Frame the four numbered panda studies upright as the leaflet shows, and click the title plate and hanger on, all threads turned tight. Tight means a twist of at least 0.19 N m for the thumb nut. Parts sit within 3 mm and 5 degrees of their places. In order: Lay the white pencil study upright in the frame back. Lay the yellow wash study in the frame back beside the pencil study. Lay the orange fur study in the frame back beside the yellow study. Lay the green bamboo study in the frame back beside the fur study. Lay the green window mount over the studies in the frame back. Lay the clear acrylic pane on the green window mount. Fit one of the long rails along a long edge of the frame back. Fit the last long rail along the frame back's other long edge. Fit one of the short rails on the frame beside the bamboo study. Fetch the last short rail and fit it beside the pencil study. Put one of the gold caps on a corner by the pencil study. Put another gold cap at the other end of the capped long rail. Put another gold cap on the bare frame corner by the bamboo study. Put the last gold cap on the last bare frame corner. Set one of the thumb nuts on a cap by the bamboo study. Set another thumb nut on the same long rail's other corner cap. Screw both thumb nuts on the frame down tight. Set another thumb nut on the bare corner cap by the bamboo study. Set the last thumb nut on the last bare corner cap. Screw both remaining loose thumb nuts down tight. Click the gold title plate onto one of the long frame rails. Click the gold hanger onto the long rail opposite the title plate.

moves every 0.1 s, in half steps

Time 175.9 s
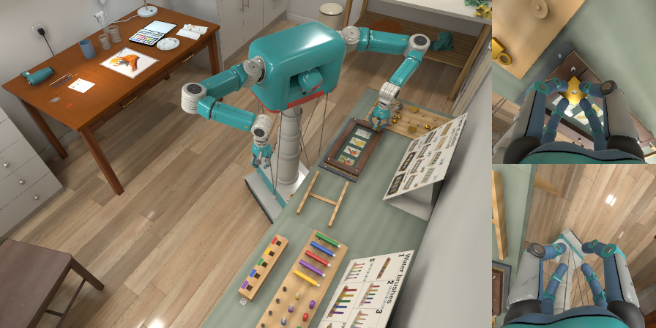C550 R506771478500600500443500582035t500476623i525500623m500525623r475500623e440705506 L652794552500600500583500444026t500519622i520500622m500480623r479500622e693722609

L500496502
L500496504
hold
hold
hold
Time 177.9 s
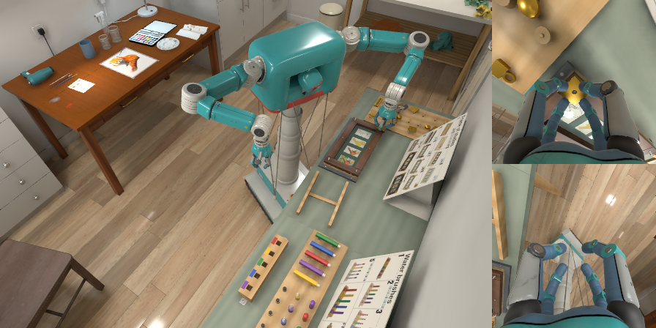C550 R506771478500600500443500582035t500476623i525500623m500525623r475500623e440705506 L659797554500600500582500443026t500519622i520500622m500480623r479500622e694721615

L500510500
L500510500e500500496
L500508500
L500504502
hold
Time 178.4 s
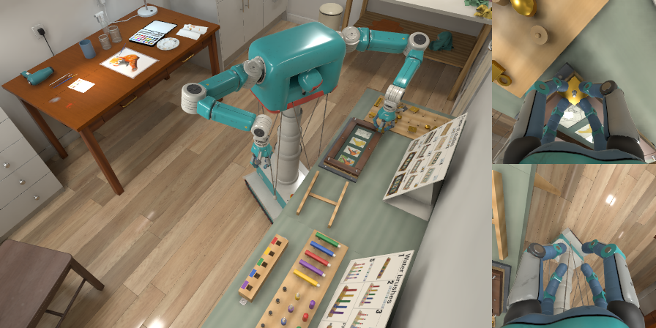C550 R506771478500600500443500582035t500476623i525500623m500525623r475500623e440705507 L660799554500600500583500444026t500519622i520500622m500480622r479500622e694722614

hold
Li489500495
Lt500497499i493500497m500507497r508500497
Lt500504500i501500499m500499499r500500499
Lt500508501i507500501m500493501r494500501
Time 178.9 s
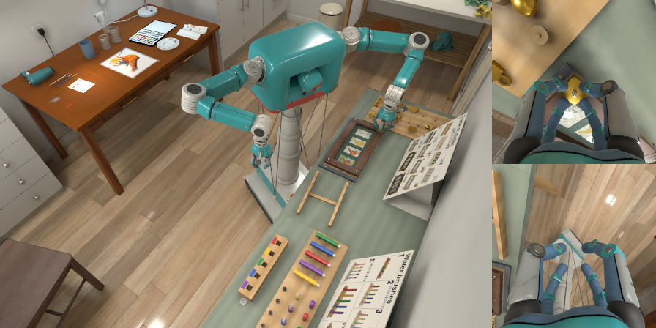C550 R506771478500600500443500582035t500476623i525500623m500525623r475500623e440705507 L660799554500600500583500444026t500519622i520500622m500480622r479500622e694722614

Lt500509501i508500501m500492501r493500501
hold
Lt500502501
Li501500500
hold
hold
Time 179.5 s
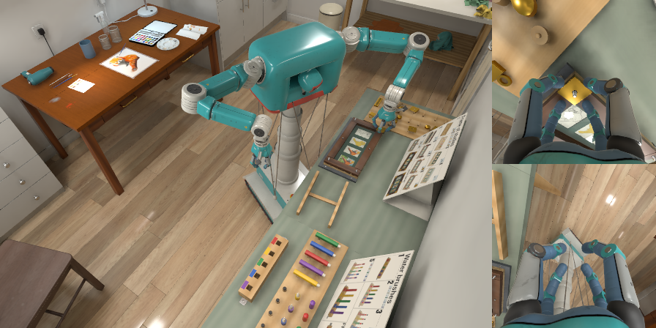C550 R506771478500600500443500582035t500476623i525500623m500525623r475500623e440705506 L660799554500600500583500444042t500528624i528500623m500473623r472500623e694722614

L500488500t500502499i502500500m500496500r497500500
L500476502r498500500
L508464506500494500500t500502500m500498500
L520460514500486500500
L542470532500472500500m500501500
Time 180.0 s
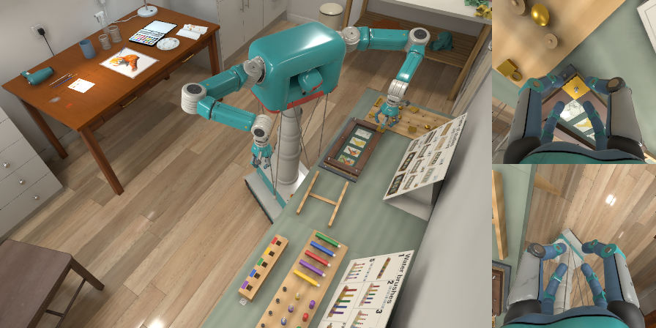C550 R506771478500600500443500582035t500476623i525500623m500525623r475500623e440705506 L663792556500600500587500450047t500530623i530500623m500469623r470500623e695718617

L564484549500458500500
L575492559500448500500
L579496563500446500500
L583498563500444500500
L583498561500444500500
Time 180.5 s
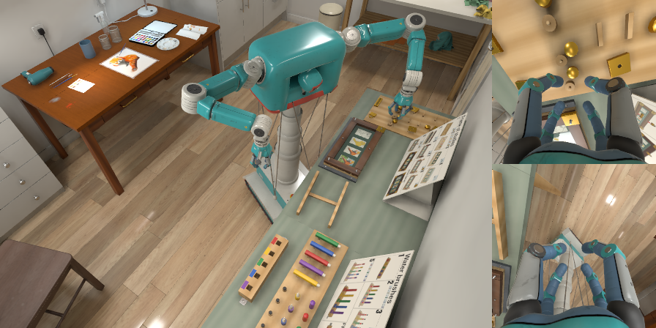C550 R506771478500600500443500582035t500476623i525500623m500525623r475500623e440705506 L682791571500600499600500493047t500530623i530500623m500470623r470500623e694711638

L581498561500446500500
L581498563502446500500
L581498563502446498500
L583496561500446498500
L577496557500448500500
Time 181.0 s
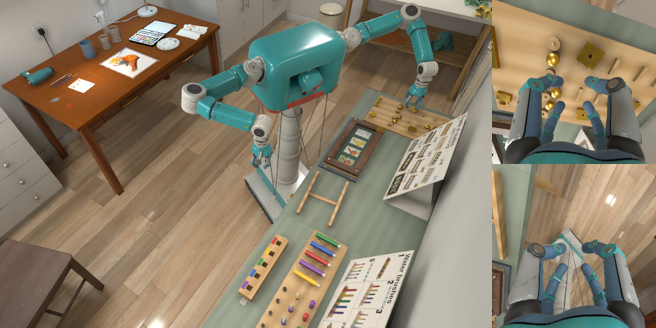C550 R506771478500600500443500582035t500476623i525500623m500525623r475500623e440705506 L708791589500600500588500548047t500530623i530500623m500470623r470500623e690704651

L569498553500454500500
L548500536500468498500
L524500518500484498500
L510500508502494500500
L502502504
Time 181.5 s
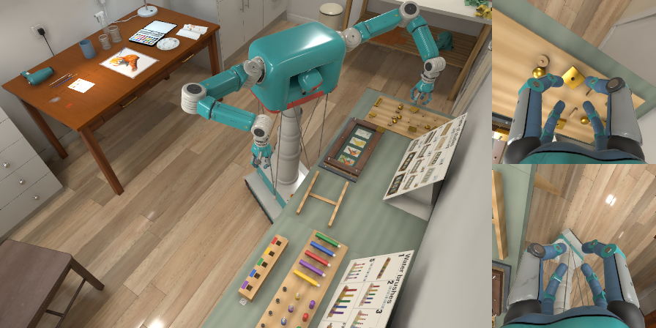C550 R506771478500600500443500582035t500476623i525500623m500525623r475500623e440705506 L717792596500600500576500565047t500530623i530500623m500470623r470500623e689703654

L498502500500500500500
L498500500
hold
hold
L498504500500500496500
L496514500498502494500
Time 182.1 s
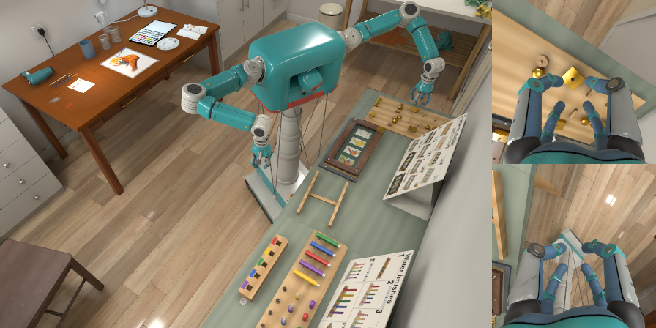C550 R506771478500600500443500582035t500476623i525500623m500525623r475500623e440705507 L716793596501600500576499565047t500530623i530500623m500470623r470500623e689704654

L494524500498502492500
L494532498498502488500
L496534498496500490500
L496532500498500494500
L498524500
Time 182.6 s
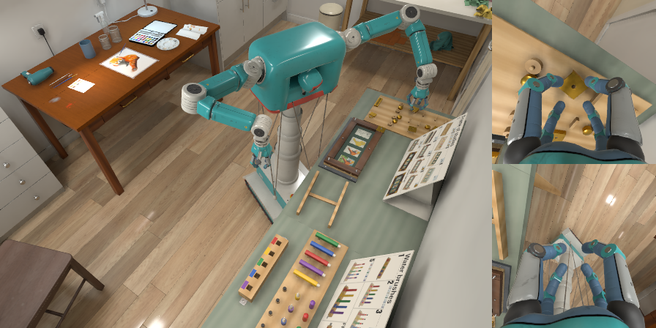C550 R506771478500600500443500582035t500476623i525500623m500525623r475500623e440705506 L716801595509600498576494565047t500530623i530500623m500470623r470500623e690707653

L500518502
L500510502e502500494
L500504500
hold
hold
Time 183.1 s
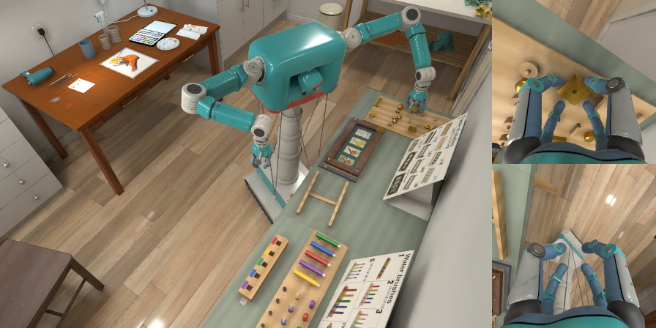C550 R506771478500600500443500582035t500476623i525500623m500525623r475500623e440705506 L716805595509600498576494565047t500530623i530500623m500470623r470500623e691708651

L500498502t500496500i496500500m500504500r504500500
Lt500495500i495500500m500505500r505500500
Lt500495500m500505500
Lt500495500i495500500m500505500r505500500
Lt500495500i495500500m500505500r505500500
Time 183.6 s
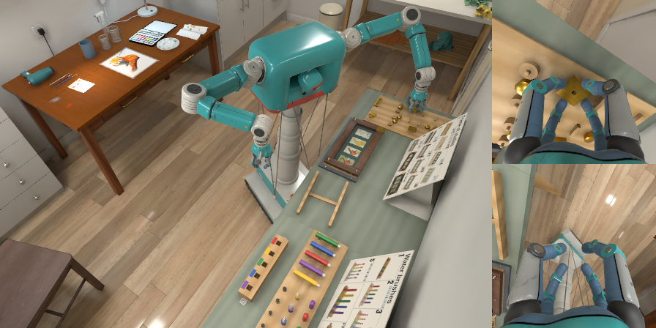C550 R506771478500600500443500582035t500476623i525500623m500525623r475500623e440705506 L716805595509600498576494565036t500525623i525500623m500475623r475500623e691708651

Lt500499500i498500500m500501500r505500500
Lt500497499i496500499m500504499r503500499
Lt500494497i492500496m500509496r508500496
Li491500496
Lt500494498i492500497m500509497r508500497
Lt500496499i492500497m500507498r507500498
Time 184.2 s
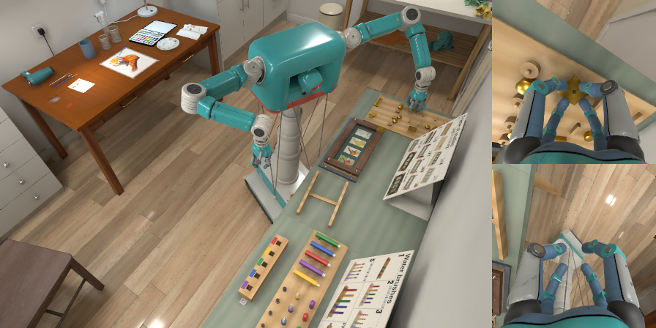C550 R506771478500600500443500582035t500476623i525500623m500525623r475500623e440705506 L716804595509600498576494565026t500519622i522500622m500480622r480500622e691707651

Lt500495498i491500496m500508497r508500497
Lt500494498i489500496m500510497r509500497
Lt500493497i488500495m500511496r511500496
L500500502
L500496502r511500495
L500490502
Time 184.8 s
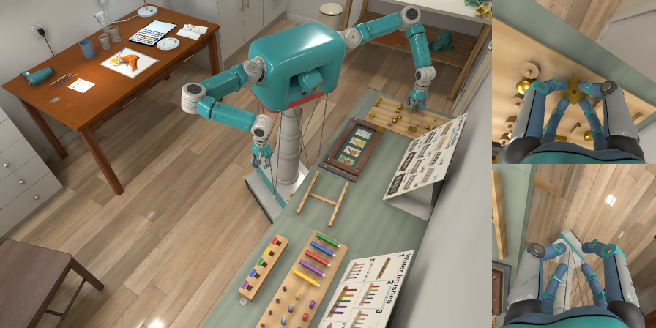C550 R506771478500600500443500582035t500476623i525500623m500525623r475500623e440705506 L716804595509600498576494565026t500519622i522500622m500480622r480500622e691707651

L500480500
L500464500
L496454498
L488454490500504500500
L474460474500510500500
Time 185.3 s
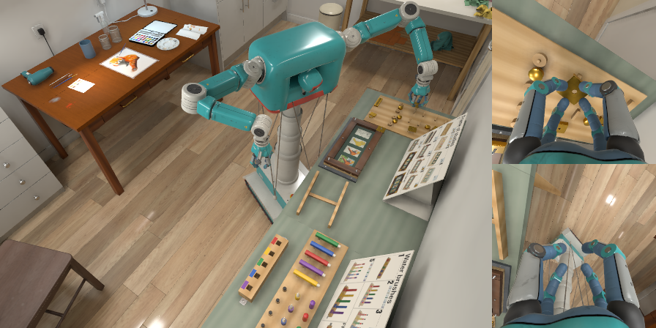C550 R506771478500600500443500582035t500476623i525500623m500525623r475500623e440705506 L714795594509600498577494564026t500519622i522500622m500480622r480500622e689703654

L454474454502516500500
L439488437502520502500
L429496429502524502500
L427498427502526502500
L427498427502526502500e517524436
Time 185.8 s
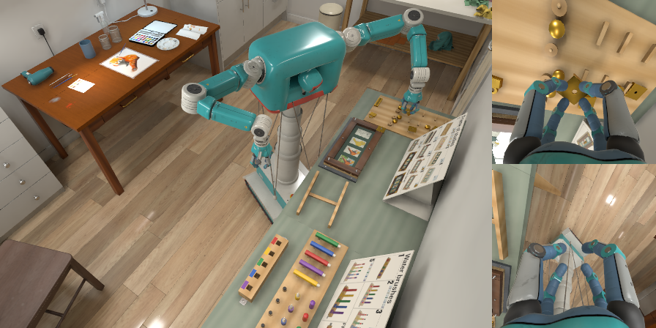C550 R506771478500600500443500582035t500476623i525500623m500525623r475500623e440705506 L698792577508600498588494547026t500519622i521500622m500480622r480500622e692708645

L427498427502524502500e515524428
L427498425502524502500
L427498427502526502500
L427500429502526502500
L429498427502524500500
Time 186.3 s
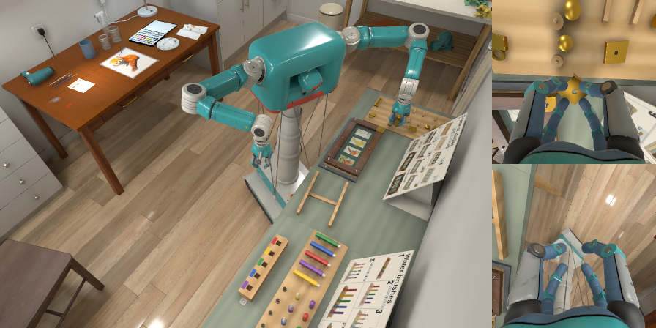C550 R506771478500600500443500582035t500476623i525500623m500525623r475500623e440705507 L676792555506600499597494522026t500519622i521500622m500480622r480500622e695716624

L429498427500524500500
L427496427500526502500
L427498427502526502500
L429498427502524502500e473514412
L429498429500524502500
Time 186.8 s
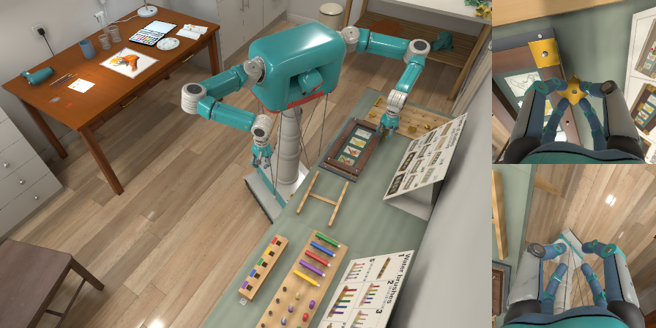C550 R506771478500600500443500582035t500476623i525500623m500525623r475500623e440705507 L658792537504600499600496501026t500519622i521500622m500480622r480500622e690722599

L427496427500526502500
L427498427500524500500
L427498427500524500500
L429498429500526502500
L429496429500526502500
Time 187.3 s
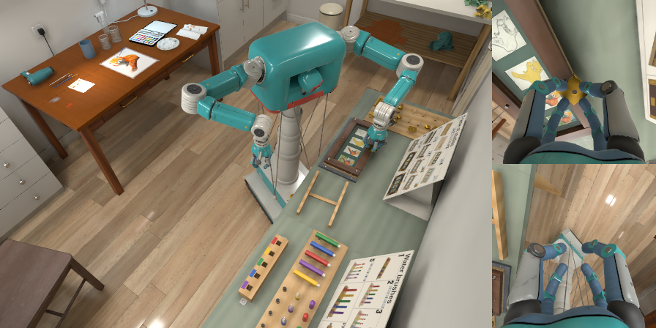C550 R506771478500600500443500582035t500476623i525500623m500525623r475500623e440705507 L635792515503600500597497474026t500519622i521500622m500480622r480500622e676726576

L427496427500524502500
L427496425500524502500
L427496425500526502500
L429498427498526500500
L431498431498524500500
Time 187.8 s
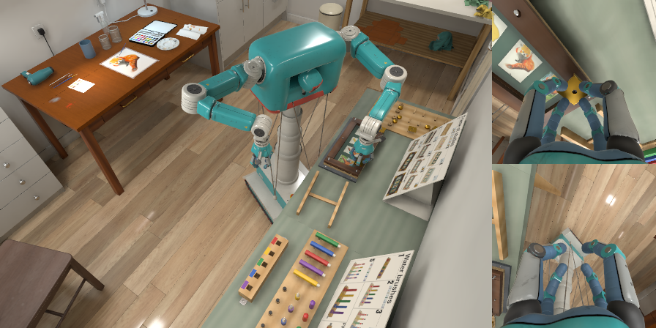C550 R506771478500600500443500582035t500476623i525500623m500525623r475500623e440705507 L617792496501600500589499454026t500519622i521500622m500480622r480500622e653728558

L437500437498520502500
L454502456498514502500
L474502474498508500500
L490500490
L498500498500502500500
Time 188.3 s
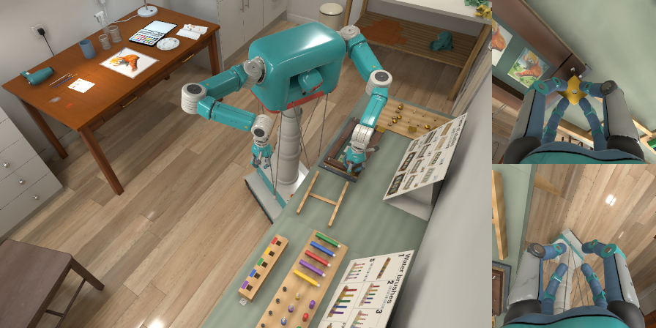C550 R506771478500600500443500582035t500476623i525500623m500525623r475500623e440705507 L606793486500600500583500444026t500519622i521500622m500480622r480500622e636729552

hold
hold
hold
L500496502
hold
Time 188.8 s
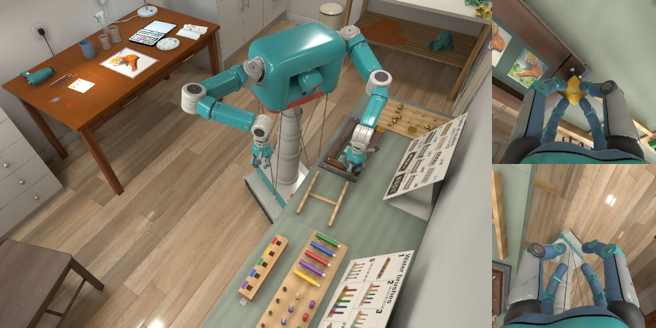C550 R506771478500600500443500582035t500476623i525500623m500525623r475500623e440705507 L607794486500600500582500443026t500519622i521500622m500480622r480500622e636729552

hold
hold
L506496504
L514496506
L524498508498498498500
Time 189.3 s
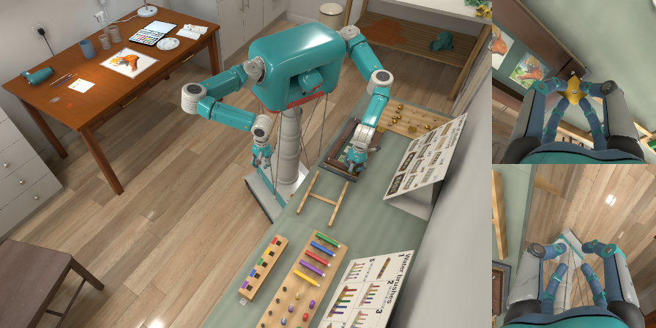C550 R506771478500600500443500582035t500476623i525500623m500525623r475500623e440705506 L608793486500600500582500443026t500519622i521500622m500480622r480500622e637729552

L530500510
L524502508
L514504506
L506506504
L502508502
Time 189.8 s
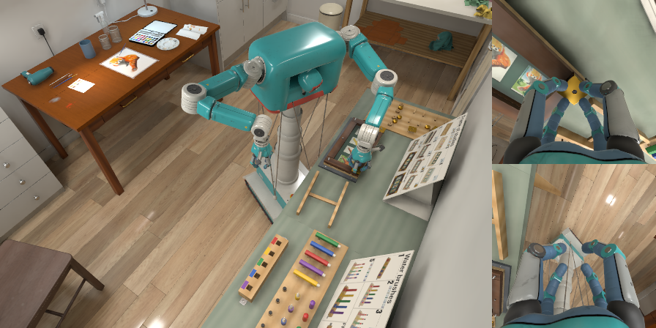C550 R506771478500600500443500582035t500476623i525500623m500525623r475500623e440705507 L613795488501600499583499444026t500519622i522500622m500480622r480500622e643730554

L500510502
L498510502
L498510502
L500510500
L500506500
